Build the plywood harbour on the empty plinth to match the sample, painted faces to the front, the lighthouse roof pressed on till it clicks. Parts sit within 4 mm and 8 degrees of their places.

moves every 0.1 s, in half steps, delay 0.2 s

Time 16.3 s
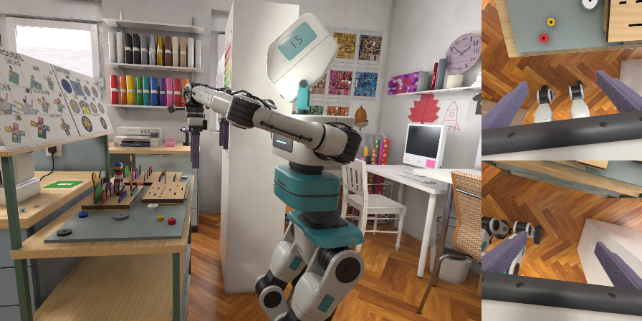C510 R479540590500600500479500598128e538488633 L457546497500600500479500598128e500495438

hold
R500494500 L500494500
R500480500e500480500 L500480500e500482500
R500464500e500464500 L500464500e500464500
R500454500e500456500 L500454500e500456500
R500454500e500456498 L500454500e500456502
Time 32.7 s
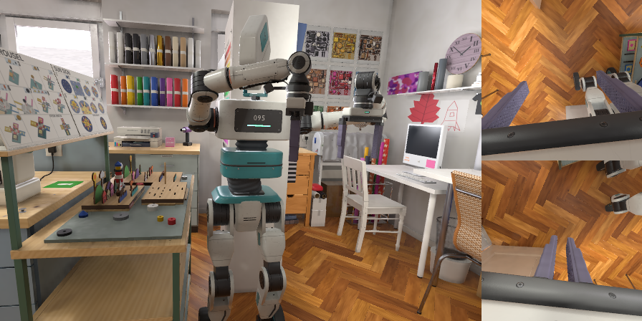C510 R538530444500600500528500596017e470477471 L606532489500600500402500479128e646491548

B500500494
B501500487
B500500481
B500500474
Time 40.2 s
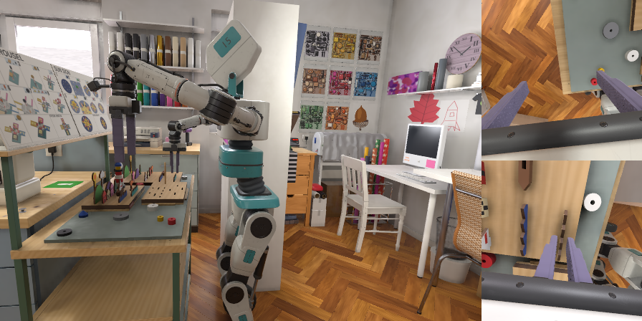C510 R407587628500600500599500513017e446505690 L414533445500600500484500599128e483493433

R500526500
hold
hold
R500498500500500500482
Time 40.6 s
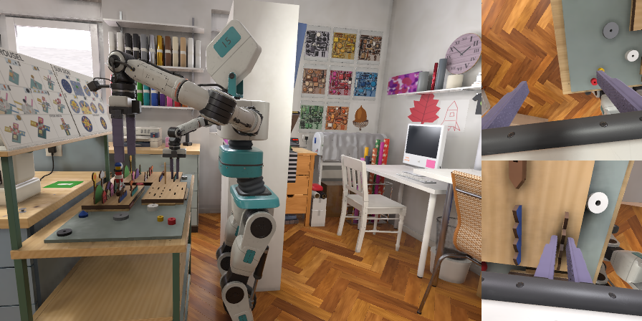C510 R406593628500600500599500513017e445507689 L414533446500600500484500599128e483493433

hold
hold
hold
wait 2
R500496500e498490500
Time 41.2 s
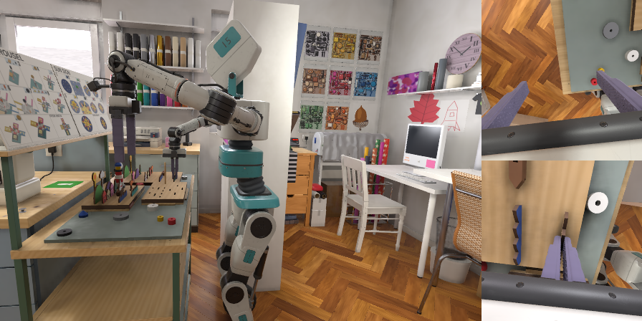C510 R407593628500600500599500513005e445507689 L414533445500600500484500599128e483493433

R500474500 Le502492500
R501450494
R512448469
R525458439
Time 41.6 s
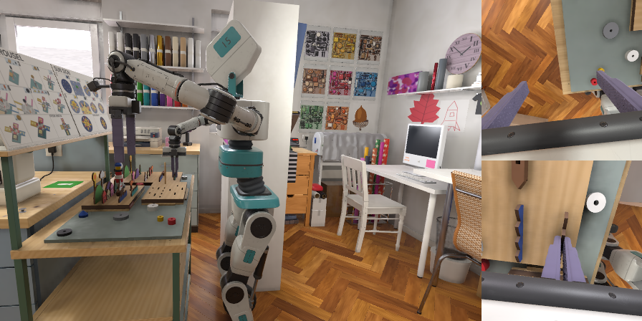C510 R407587627500600500599500513005e445504690 L414533446500600500484500599128e483492433

R534474416
R539486407
R542496403
R540500401
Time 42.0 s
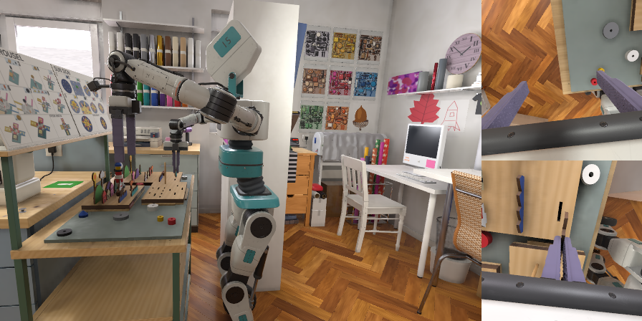C510 R413581610500600501599500513005e435503681 L414533445500600500484500599128e483492433

R540500401e435494416
R540500401
R540502405
R539508410
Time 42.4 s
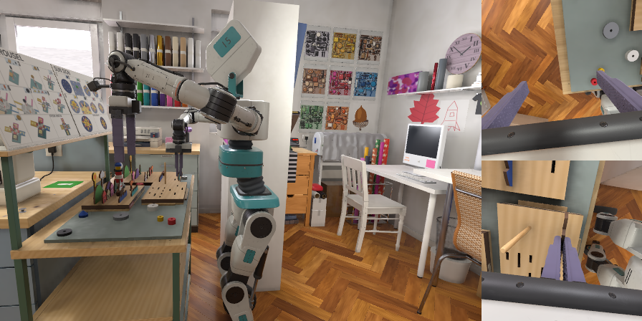C510 R422581589500600501599500513005e420502662 L414533445500600500484500599128e483492433

R527518435
R515524466
R506518487
hold
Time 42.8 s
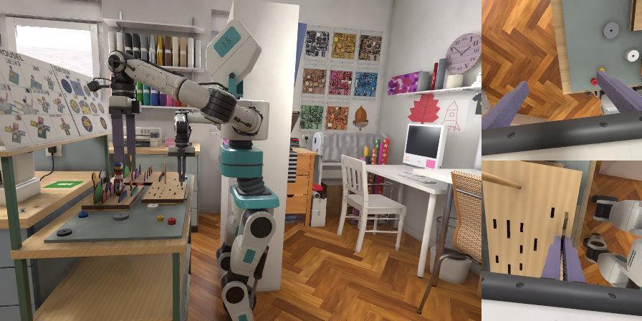C510 R429584574500600501599500513005e413505647 L414533445500600500484500599128e483492433

hold
hold
R500506500
R500512500
R500514500
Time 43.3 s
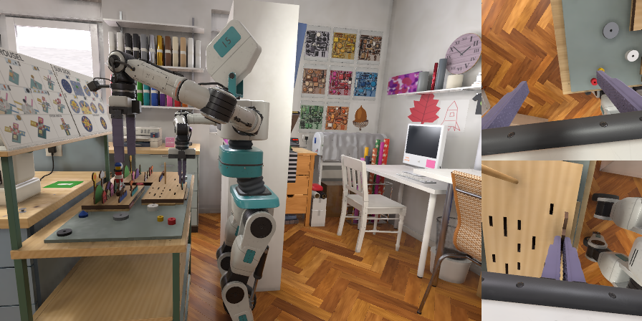C510 R429585574500600500599500513005e413506646 L414533445500600500484500599128e483492433

R500512500
hold
hold
hold
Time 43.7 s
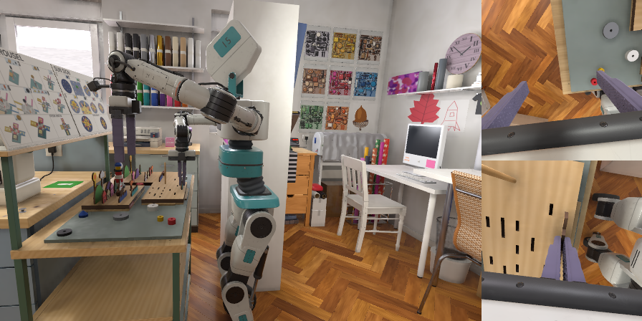C510 R429588574500600500599500513005e413508646 L414533445500600500484500599128e483492433

R500510500
R500518500
R500516500
R500508500500500500512
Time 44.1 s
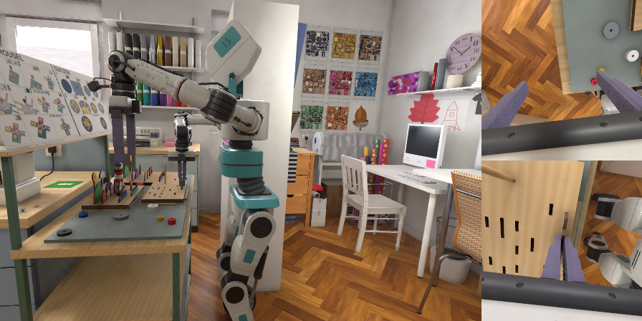C510 R429590574500600500599500513005e413509646 L414533445500600500484500599128e483492433

hold
R500502500
hold
R500498500
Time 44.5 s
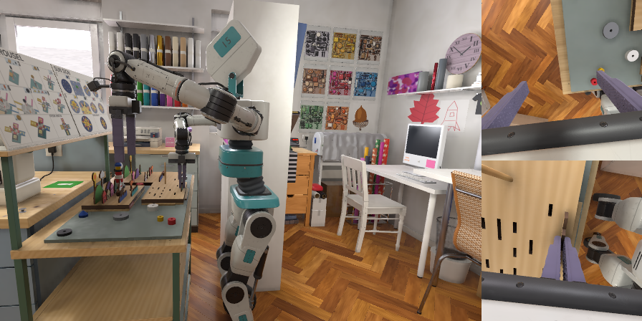C510 R429591574500600500599500513013e413509646 L414533446500600500484500599128e483492433

R500482500
R500466500
R500464500
R497470504
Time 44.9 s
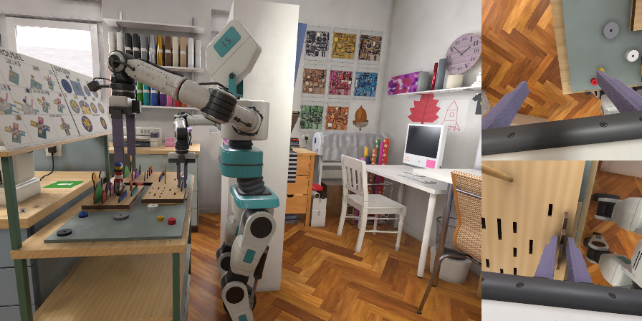C510 R429589574500600500599500513017e413508646 L414533445500600500484500599128e483492433

R480468526
R461464551
R450462568
R443462573e538470576
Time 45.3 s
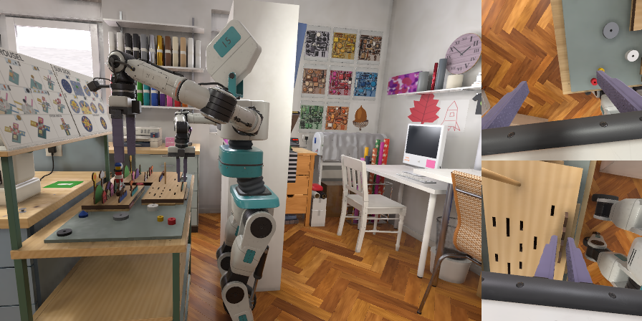C510 R426581578500600500599500513017e416503654 L414533445500600500484500599128e483492433

R441464577e542476575
R441466577
R440482581
R438500580
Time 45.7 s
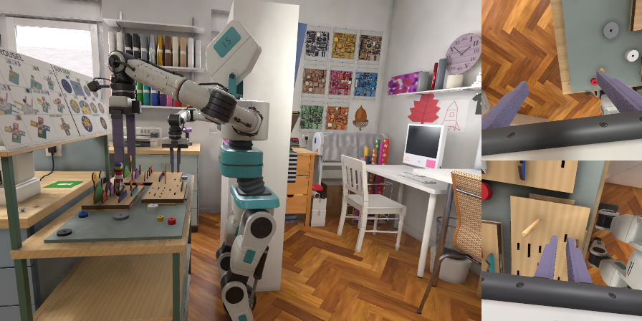C510 R413573594500600499599500513017e425499670 L414532445500600500484500599128e483492433

R438506582
R438508582
R438508582
R436508582
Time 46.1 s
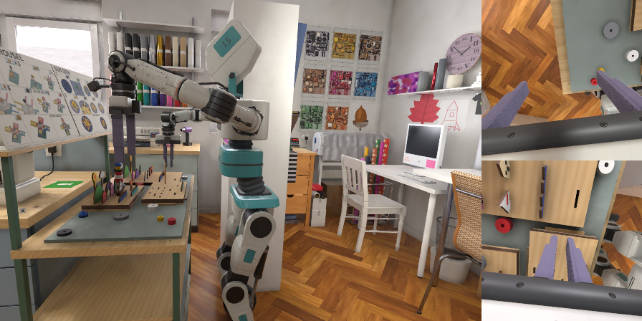C510 R400572612500600500599500513017e434501680 L414533445500600500484500599128e483492433

R436508582
R438508580e514500512
R438508580e509496507
R436508582
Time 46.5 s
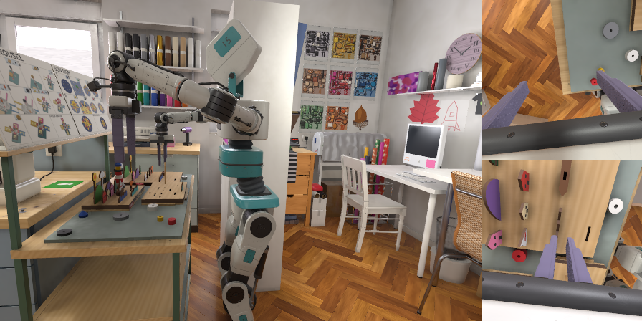C510 R386574630501600500599499513017e438502684 L414533445500600500484500599128e483492433

R438508582
R438508580
R439510578
R441512573
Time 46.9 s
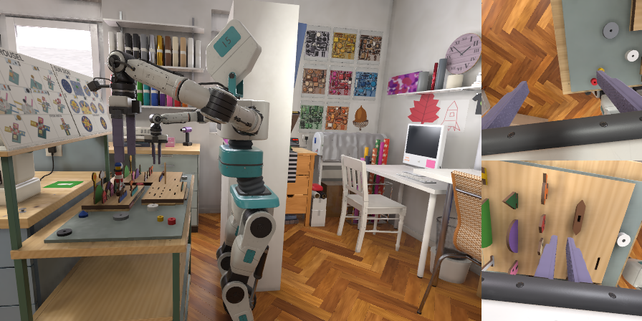C510 R372576648501600499599499513017e437502684 L414533446500600500484500599128e483492433

R458518553
R475522531
R488514512
R495504503
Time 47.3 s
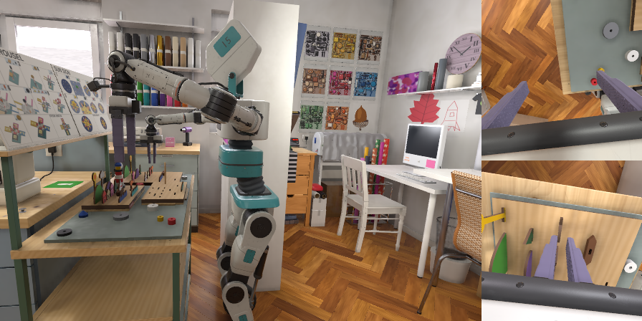C510 R362579662501600499599499513017e434504680 L414533446500600500484500599128e483492433

hold
hold
R500516500
R502532502
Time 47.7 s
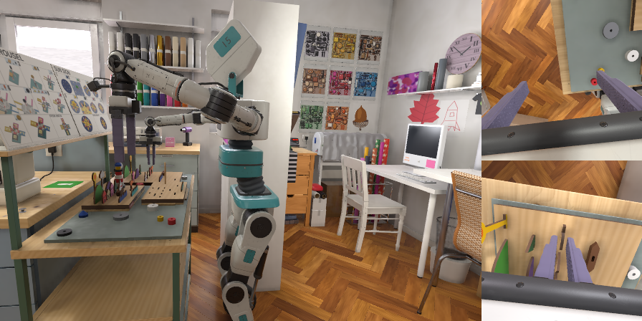C510 R361580663500600500599500513017e434504680 L414533445500600500484500599128e483492433

R502536502
R500532500
R500518498
R500506500
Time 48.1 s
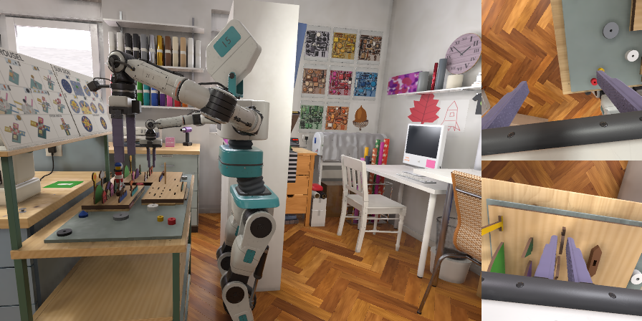C510 R361586663500600500599500513017e433507680 L414533446500600500484500599128e483492433

hold
R500500500500500500483
hold
hold
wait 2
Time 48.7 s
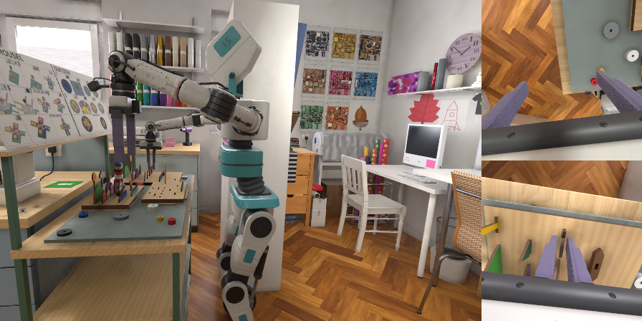C510 R361588663500600500599500513017e433507680 L414533446500600500484500599128e483492433

hold
R500496500
R500480500
R500462500
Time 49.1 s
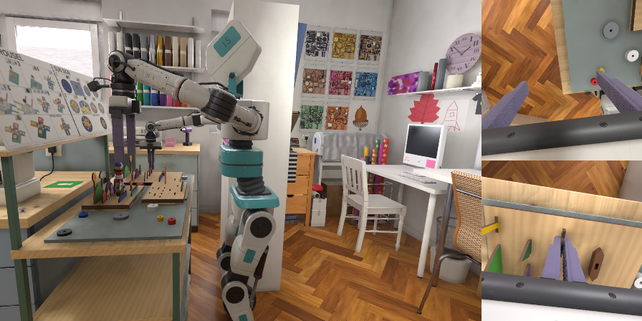C510 R361588663500600500599500513005e433507680 L414533446500600500484500599128e483492433

R500460500
R505470495
R525478469
R545482440e520484519 Le500502500
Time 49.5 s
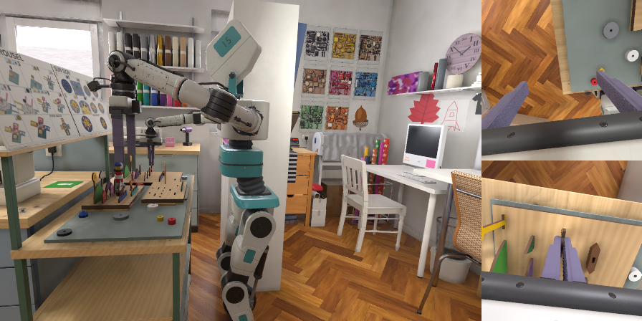C510 R362580663500600500599500514005e434505681 L414533445500600500484500599128e483492433

R561484422
R566484414
R566484414 L500500500
R564488414
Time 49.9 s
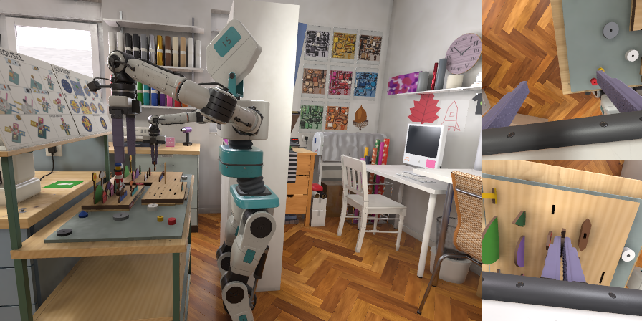C510 R374576647499600501599501513005e438502685 L414533445500600500484500599128e483492433

R564492414
R567496412
R567502412
R566504414e477494479
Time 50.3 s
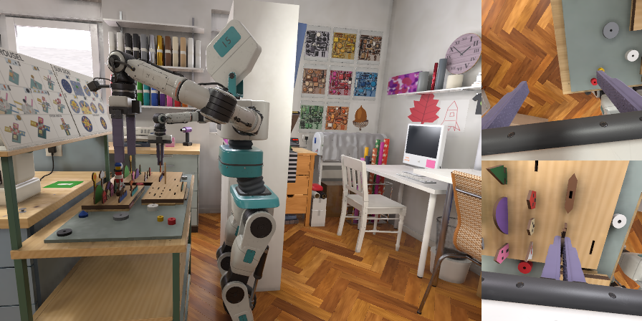C510 R388574628499600501599501513005e438502684 L414533445500600500484500599128e483492433

R566504414e470492470
R566504414e465496463
R566506414
R564506414
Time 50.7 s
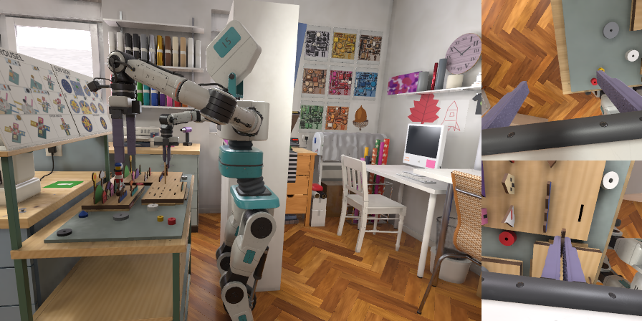C510 R402575609500600501599500513005e431501678 L414533445500600500484500599128e483493433

R564508416
R559510421
R544518442
R527522465
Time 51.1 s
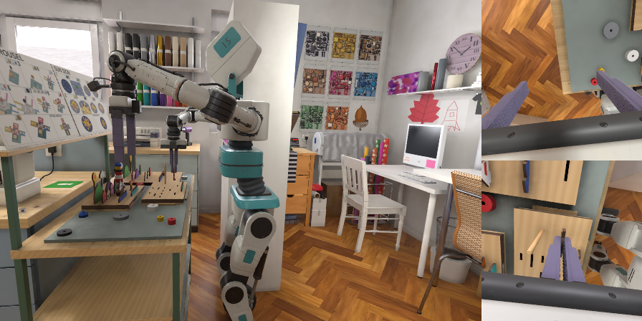C510 R416577591500600501599500513005e422501665 L414533445500600500484500599128e483493433

R510516485
hold
R500500500
hold
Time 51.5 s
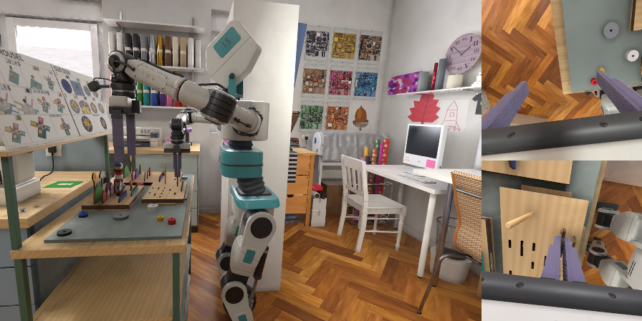C510 R420580586500600500599500513005e419503661 L414533446500600500484500599128e483493433

R500500500
R500504500
R500510500
R500512500
R500512500
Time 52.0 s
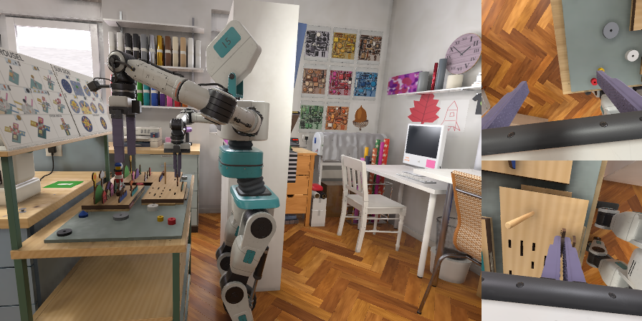C510 R420581586500600500599500513005e419504661 L414533445500600500484500599128e483493433

hold
hold
hold
R500510500
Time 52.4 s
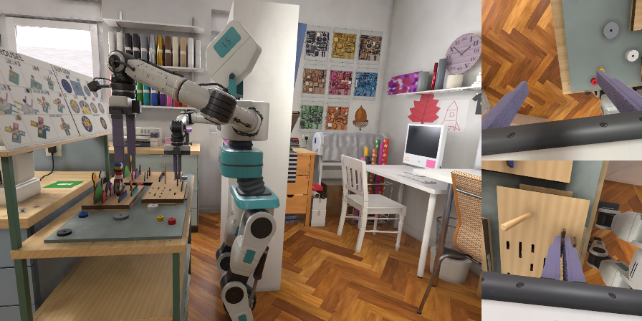C510 R420583586500600500599500513005e419505660 L414533445500600500484500599128e483493433

R500518500
R500516500
R500508500500500500512
R500504500
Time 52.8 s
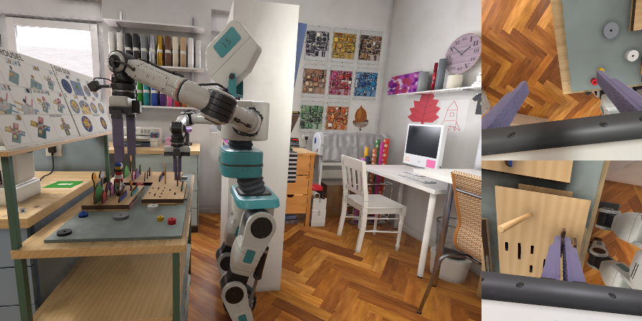C510 R420585586500600500599500513005e419506660 L414533445500600500484500599128e483493433

hold
hold
hold
hold
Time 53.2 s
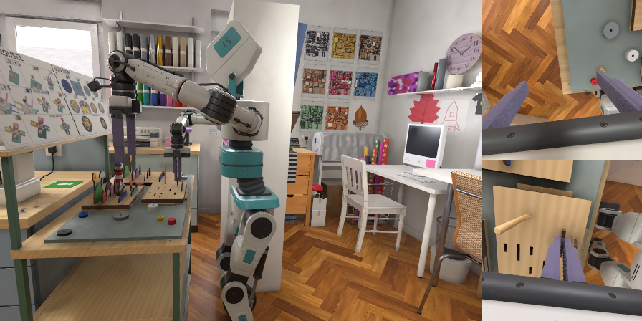C510 R420586586500600500599500513017e419506660 L414533445500600500484500599128e483493433

R500496500
R500480500e500482502
R500464500
R500464500
